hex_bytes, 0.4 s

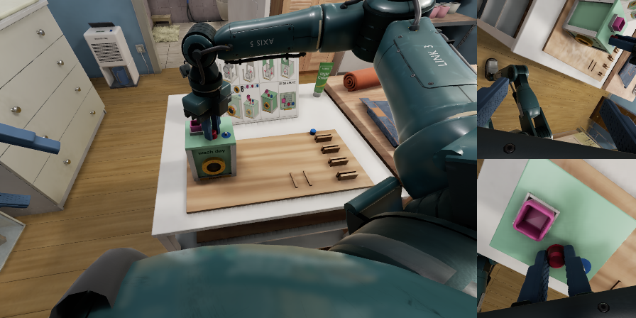R -68 352 400, -1 100 0, 59 0 81, 19. L -312 248 185, 60 74 30, 65 -67 36, 110. Base. Head -29 49. Camera 524, 0 75 66, 100 0 0

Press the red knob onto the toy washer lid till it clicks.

7FC7FF7977F77FB7ECB4E800800800800800800006800800800800800
